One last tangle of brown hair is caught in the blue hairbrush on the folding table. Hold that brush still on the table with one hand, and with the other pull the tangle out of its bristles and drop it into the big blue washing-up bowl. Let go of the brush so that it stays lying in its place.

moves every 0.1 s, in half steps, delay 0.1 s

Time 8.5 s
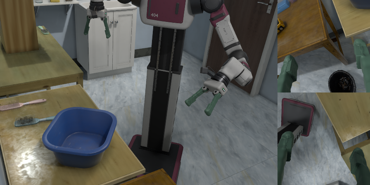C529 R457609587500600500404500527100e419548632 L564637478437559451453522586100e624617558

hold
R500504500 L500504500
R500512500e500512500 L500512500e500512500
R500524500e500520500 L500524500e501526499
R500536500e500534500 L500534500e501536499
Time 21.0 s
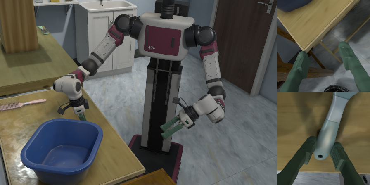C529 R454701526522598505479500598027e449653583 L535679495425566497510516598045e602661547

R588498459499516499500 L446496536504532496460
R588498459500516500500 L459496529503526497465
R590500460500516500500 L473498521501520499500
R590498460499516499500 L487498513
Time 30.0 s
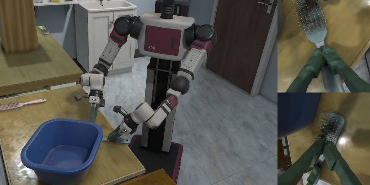C529 R459690517496570429504571570000e456668614 L481702509436576512519500598000e558649543

R497430491503498500500
R497432489503498503500
R497446491503500503500
R499474496
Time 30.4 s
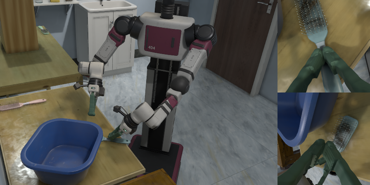C529 R459675516496572430502570572000e448662606 L481702509436576512519500598000e558649543

hold
hold
L499502499500500500500
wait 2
R500500500
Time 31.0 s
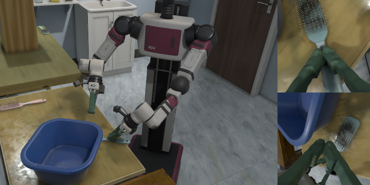C529 R459675516496572430502570572000e448662606 L481702508436576512518500598000e558649543

hold
R500498500
R500496500
R500490503 L501502501
R500482506
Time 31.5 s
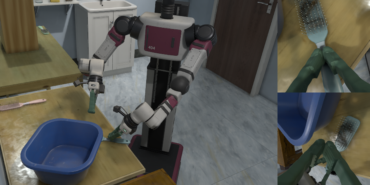C529 R459674516496572430503570572000e447661606 L481702508436576512518501598000e558649544

R498472507
R499456501501500504500
R497448494504502507500
R495452486503502509500
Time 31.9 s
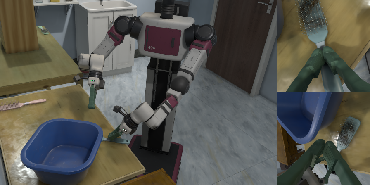C529 R459666517494572431501569572000e443657601 L481701509436576511518501598000e558649544

R495462483503502509500
R497480489 L500502500
hold
hold
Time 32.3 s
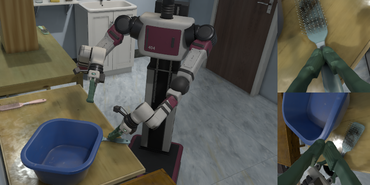C529 R458659514490573432499568573000e442654595 L481702509436576512519500598000e558649544

hold
hold
R500522500499500499532
R500546503497498497500
R501566504494500494500 L500504500
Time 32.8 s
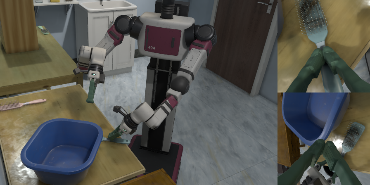C529 R458663514491573432499569573000e444657599 L481701509436576512519500598000e558649543

R504578504494502491500
R507584504494504491500
R506580506494506494500 L500506500
R506564509497504497500
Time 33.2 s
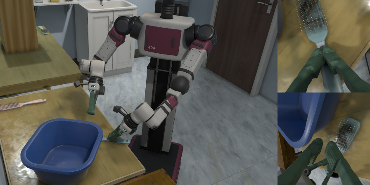C529 R459680515494570429505571570015e453666610 L481702509436576512519500598000e558649543

R504546507499502499500
R503526503
hold
hold
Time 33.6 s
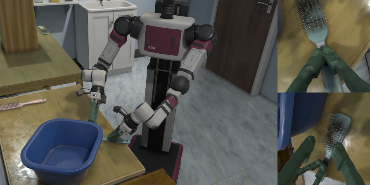C529 R460688517493569428507572569032e457669613 L481702509436576512519501598000e558649543

hold
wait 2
R497500497
hold
hold
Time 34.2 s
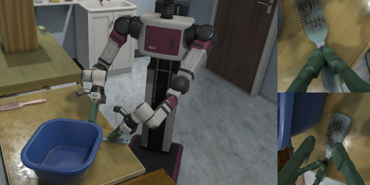C529 R460688516493569428507572569032e457668613 L481702509436576512519501598000e558649543

hold
R486516500
R475532502
R477540503
R487542501
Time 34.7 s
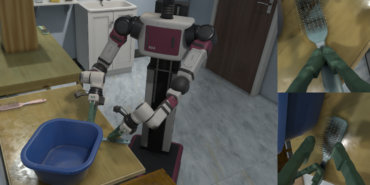C529 R456692517493569428507572569032e456668615 L481702509436576512519501598000e558649543

R496538499
R499532499
R499518499
hold
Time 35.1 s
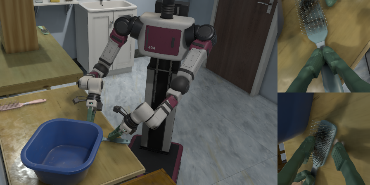C529 R455700517493569428507572569032e458669616 L481702509436576512518501598000e558649543

hold
R499476499503504494508
R497452500506508489500
R496456501509514483500
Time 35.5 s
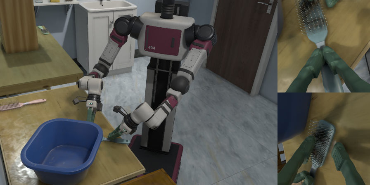C529 R455696517494570429510571570032e455668614 L481702509436576512518501598000e558649543

R497470500512520478500
R496482499513524473500
R494492497514524475500
R496498496514524478500
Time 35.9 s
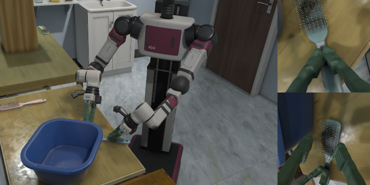C529 R454690517496577436533561572040e450664609 L481702509436576512518501598000e558649543

R497500497514526478500
R497500497514526478500
R496500496513526479500
R499500496514528480500
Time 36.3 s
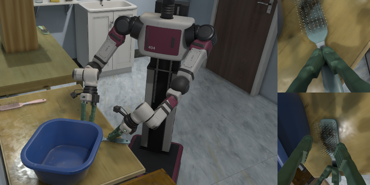C529 R454689517498584446556546569040e449662602 L481702509436576512518501598000e558649543

R499500496514528480500
R499500496514528483500
R499502496514530483500
R501504496516530485500
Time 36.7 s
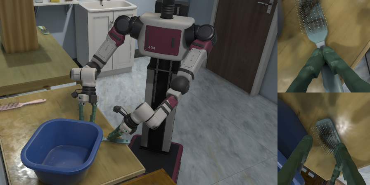C529 R454689516500590455576529558040e449660596 L481702509436576512518501598000e558649543

R503504494514530486500
R502504493514530486500
R502504493516530487500
R504504493516530487500
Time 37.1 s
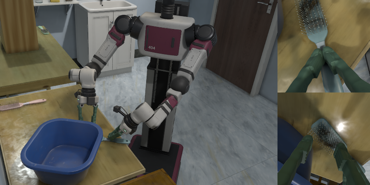C529 R454690515501594466590514541040e450657589 L481702509436576512518501598000e558649543

R506504492514532489500
R504504490516532490500
R504504490516530493500
R504504490513524496500
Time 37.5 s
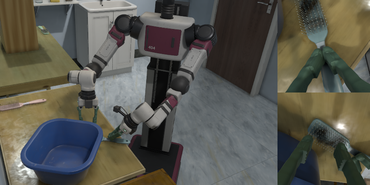C529 R455691514502597477598503519040e453655582 L481702509436576512518501598000e558649543

R503502492510518496500
R500502494504510499500
hold
R500500500500500500500
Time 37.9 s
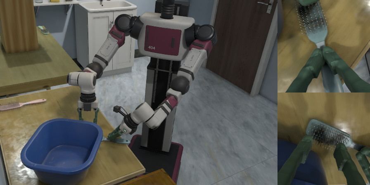C529 R456691512501598483600500507040e454653579 L481702509436576512518501598000e558649543

hold
R500502500
R503508503500508500500
R507516507500514500500
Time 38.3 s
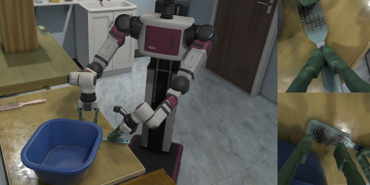C529 R456691513501598483600500505040e454654580 L481702509436576512518501598000e558649543

R507520507500512500500
R503520503500506500500
R500522500
R500522500
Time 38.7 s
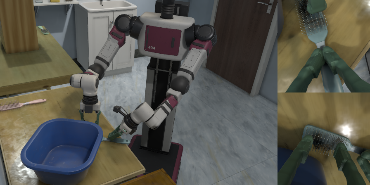C529 R457696514500598483600500499040e456656582 L481702508436576512518501598000e558649543

hold
hold
hold
R500502497500502500460
hold
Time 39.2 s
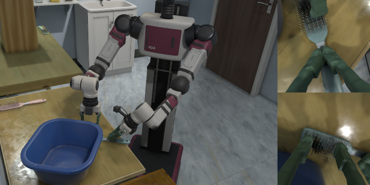C529 R457697514500598483600500499040e456657582 L481702508436576512518501598000e558649543

hold
hold
hold
hold
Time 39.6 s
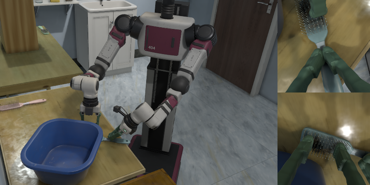C529 R458697514499598482600500498031e456657582 L481702508436576512518501598000e558649543

hold
hold
hold
hold
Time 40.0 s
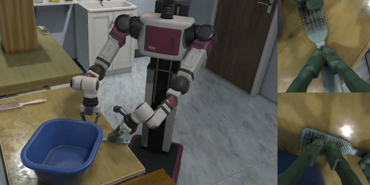C529 R457697514499598482600500498000e456657582 L481702508436576512518501598000e558649543

hold
hold
hold
hold
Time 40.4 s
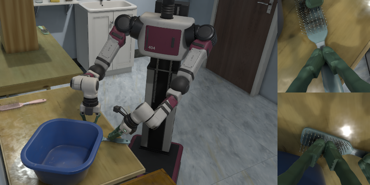C529 R457697514499598482600500498000e456657582 L481702508436576512518501598000e558649543

hold
R499502499
hold
R500504497
R500504497
R499504499
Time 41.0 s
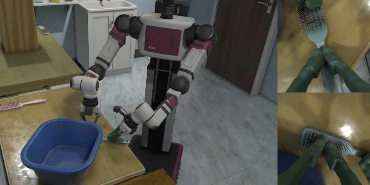C529 R458698514499598483600500498000e456657582 L481702508436576512518501598000e558649543

R499504499
hold
hold
hold
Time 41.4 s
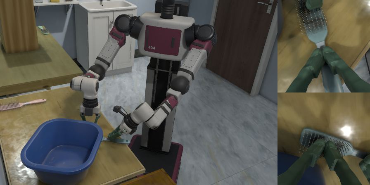C529 R457698514499598483600500498000e457657582 L481702508436576512518501598000e558649543

R499496499
R500488497
R499482496
R499478496
R499468496499498499500
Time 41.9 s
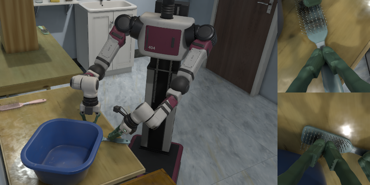C529 R457695513499598482600500498000e456656581 L481702508436576512518501598000e558649543

R499458493497498497500
R497452491496498499500
R497448491492498500500
R499446490487496498500
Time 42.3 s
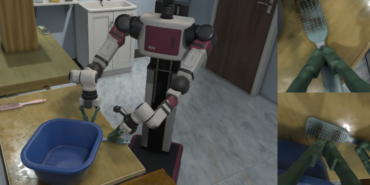C529 R457685512501598479600499500000e452652579 L481702508436576512519500598000e558649543

R496446487484494498500
R497448486486494500500
R499448484487494498500
R500448486489496497500
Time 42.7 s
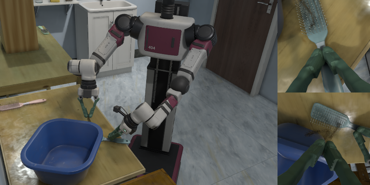C529 R457673510502595469600499504000e448648579 L481702508436576512519501598000e558649543

R500446489490496498500
R500452494493498498500
R501458496494500497500
R500478497
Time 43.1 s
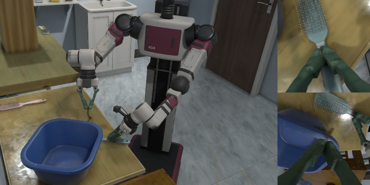C529 R457662508504592462600498506000e445644577 L481702508436576512519501598000e558649543

R500494497
hold
R499502499
hold
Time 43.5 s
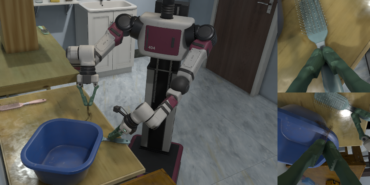C529 R457659508505592461600497506000e444643577 L481702508436576512518501598000e558649543

R499502499
hold
hold
hold
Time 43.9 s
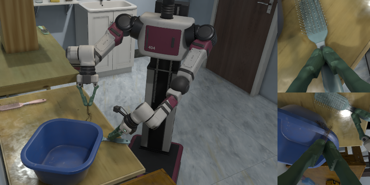C529 R457660508505592461600497506000e444643577 L481702508436576512518501598000e558649543

hold
hold
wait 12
R484504501507498502500
R467510501514496503500
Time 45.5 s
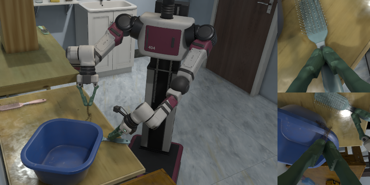C529 R457660508505592462600497506000e444642576 L481702508436576512518501598000e558649543

R459522487516494499500
R458530466514494495500
R467528446504498496500
R475518432493502496500
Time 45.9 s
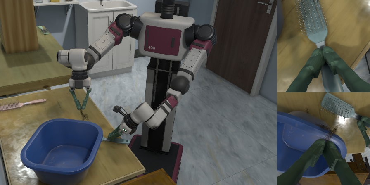C529 R448665503508596472599495510000e444637571 L481702508436576512518501598000e558649543

R480506425486504500500
R481498421482506504500
R484490421479508504500
R487486423477508505500
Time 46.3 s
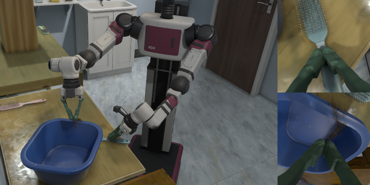C529 R444666487507593463600495507000e448629564 L481702508436576512518501598000e558649543

R488484433479506507500
R492484449483506505500
R496490470490504504500
hold
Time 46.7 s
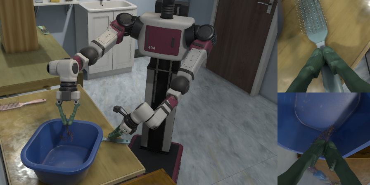C529 R442662475502587451600499503000e450625560 L481702508436576512518501598000e558649543

hold
R499500499
hold
hold
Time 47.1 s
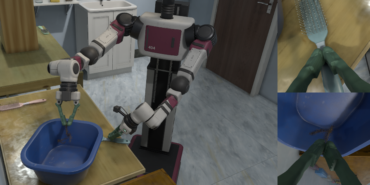C529 R442662474501587450600500503000e450625560 L481702508436576512518501598000e558649543

hold
hold
hold
hold
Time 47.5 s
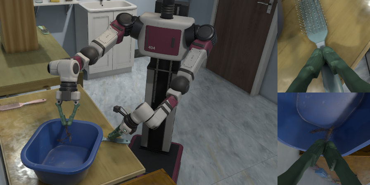C529 R442662474501587450600500503000e450625560 L481702508436576512518501598000e558649543

hold
hold
hold
R500502497500500500540
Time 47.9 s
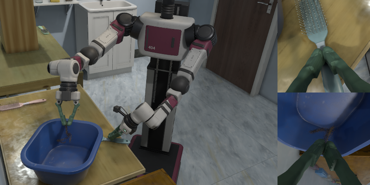C529 R442662474501587450600500503000e450625560 L481702508436576512518501598000e558649543

R500502497500500500540
R499500499500500500540
R499500499500500500540
R499502499500500500540
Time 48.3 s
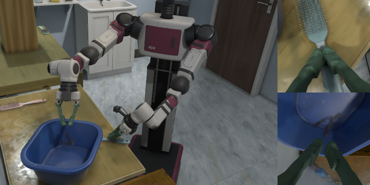C529 R442662474501587450600500503014e450625560 L481702508436576512518501598000e558649543

hold
hold
hold
hold
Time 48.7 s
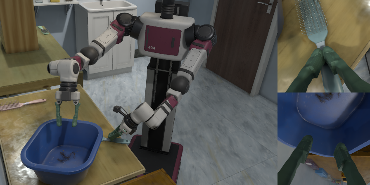C529 R442662474501587450600500503049e450625560 L481702508436576512518501598000e558649543

hold
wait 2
R516502504503490500500 L506478500
R534502512506480500500 L516450499501502499500
R546500519508472503500 L544436496503504497500
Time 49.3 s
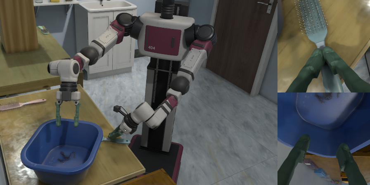C529 R444662475504587452600500508049e451626560 L482698508436576512519500598000e559651544

R553500523510466504500 L576438498504506496500
R558504525508464503500 L596448501504506496500
R559506523508464503500 L602456501503504497540
R555508525508464503500 L602460501500504497540
